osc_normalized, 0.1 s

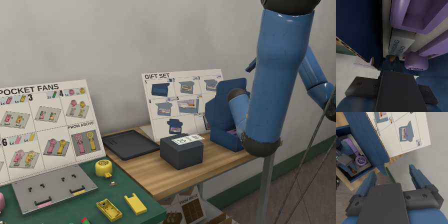R 586 -101 253, 54 34 -77, 83 -4 56, 94. L 485 -67 43, 21 -64 -74, 95 31 0, 13. Base. Camera -407 651 468, 90 -32 -31, -33 -94 2

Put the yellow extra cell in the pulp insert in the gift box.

[0.000, 0.000, 0.000, 0.000, 0.000, 0.000, -1.00, 0.003, -0.002, -0.003, 0.008, -0.004, 0.000, 0.82, 0.000, 0.000, 0.000]
